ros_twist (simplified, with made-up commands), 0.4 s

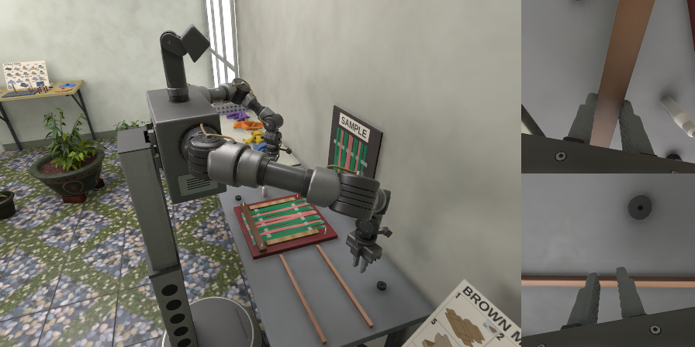R 515 -415 91, -1 0 -100, 15 -99 0, 21. L 513 308 85, 0 0 -100, -64 -77 0, 27. Base. Camera -61 -970 908, 32 80 -51, 92 -38 -3

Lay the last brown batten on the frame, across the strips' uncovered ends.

right_twist: {linear: {x: 0.015, y: -0.012, z: 0.001}, angular: {x: 0.00, y: -0.01, z: -0.06}}
right_gripper: {position: 0.021}
left_twist: {linear: {x: 0.047, y: -0.199, z: 0.023}, angular: {x: -0.02, y: 0.00, z: -0.96}}
left_gripper: {position: 0.018}
cmd_vel: {linear: {x: 0.000, y: 0.000}, angular: {z: 0.000}}
